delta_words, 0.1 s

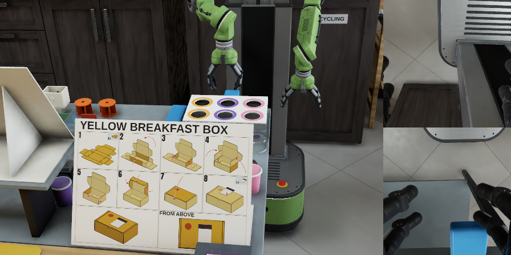R 83 799 1706, 1 100 0, 99 -1 -16, 65, tips 18 -40 147, 18 40 147, -18 40 147, -18 -40 147. L 404 974 1877, 4 97 25, -99 0 17, 126, tips 18 74 147, 18 -74 147, -18 -74 147, -18 74 147. Base. Camera 1604, -3 50 87, 100 5 0

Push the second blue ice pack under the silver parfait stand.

R left 11 down 1 near 29 tipaway 0 open 1t500499500m500500500r500499500 L right 0 tipaway 0
